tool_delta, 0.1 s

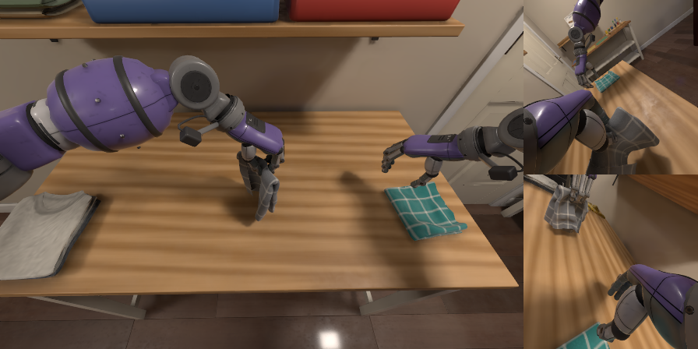R 342 414 327, -1 100 1, -71 -2 70, 54, tips 15 12 124, 21 82 125, 4 82 125, -12 82 121. L 3 360 295, 1 100 0, -100 1 0, 0, tips 14 -41 123, 16 -56 126, 3 -53 124, -12 -49 122. Base. Head 0 52. Camera 1316, 0 78 62, 100 0 0

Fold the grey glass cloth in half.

R500500499500500500499t500499500i500501500m500500499r500499501 L500516497499501502500t504476489i503519492m501506497r500500500 B500500500
